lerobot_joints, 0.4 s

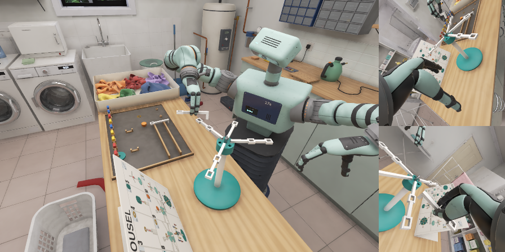R joints 110 73 -63 105 118 -66 36, 524 -94 314, 21 19 -96, 65 71 28, 3, tips 13 31 104, 17 47 105, 3 46 105. L joints -55 134 91 74 164 -97 -9, 503 294 308, 1 1 -100, -47 88 0, 81, tips 13 10 103, 18 -89 104, 3 -90 105. Torso joints 199. Base. Camera 935 231 647, -61 -51 -60, -66 75 2
{"right_j1.pos": 109.9, "right_j2.pos": 72.9, "right_j3.pos": -62.8, "right_j4.pos": 105.5, "right_j5.pos": 117.5, "right_j6.pos": -65.7, "right_j7.pos": 35.5, "right_grip.pos": 3, "right_thumb_x.pos": 12.6, "right_thumb_y.pos": 31.0, "right_thumb_z.pos": 104.2, "right_index_x.pos": 17.3, "right_index_y.pos": 46.6, "right_index_z.pos": 104.9, "right_middle_x.pos": 2.9, "right_middle_y.pos": 45.6, "right_middle_z.pos": 105.2, "left_j1.pos": -55.2, "left_j2.pos": 133.6, "left_j3.pos": 91.0, "left_j4.pos": 74.2, "left_j5.pos": 164.0, "left_j6.pos": -96.8, "left_j7.pos": -8.9, "left_grip.pos": 100, "left_thumb_x.pos": 12.7, "left_thumb_y.pos": 10.4, "left_thumb_z.pos": 103.3, "left_index_x.pos": 17.8, "left_index_y.pos": -89.1, "left_index_z.pos": 104.2, "left_middle_x.pos": 3.4, "left_middle_y.pos": -89.6, "left_middle_z.pos": 105.2, "t1.pos": 199.5, "forward.pos": 0.0, "left.pos": 0.0, "turn_left.pos": 0.0}

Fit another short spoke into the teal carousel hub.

{"right_j1.pos": 111.4, "right_j2.pos": 58.6, "right_j3.pos": -66.7, "right_j4.pos": 99.2, "right_j5.pos": 101.1, "right_j6.pos": -60.9, "right_j7.pos": 46.8, "right_grip.pos": 0, "right_thumb_x.pos": 13.3, "right_thumb_y.pos": 49.2, "right_thumb_z.pos": 97.1, "right_index_x.pos": 16.8, "right_index_y.pos": 35.5, "right_index_z.pos": 100.2, "right_middle_x.pos": 3.6, "right_middle_y.pos": 38.5, "right_middle_z.pos": 101.7, "left_j1.pos": -55.1, "left_j2.pos": 133.5, "left_j3.pos": 91.0, "left_j4.pos": 74.4, "left_j5.pos": 164.0, "left_j6.pos": -96.8, "left_j7.pos": -8.8, "left_grip.pos": 100, "left_thumb_x.pos": 12.7, "left_thumb_y.pos": 10.3, "left_thumb_z.pos": 103.3, "left_index_x.pos": 17.8, "left_index_y.pos": -89.0, "left_index_z.pos": 104.3, "left_middle_x.pos": 3.4, "left_middle_y.pos": -89.5, "left_middle_z.pos": 105.2, "t1.pos": 199.5, "forward.pos": -0.1, "left.pos": -0.1, "turn_left.pos": 0.0}
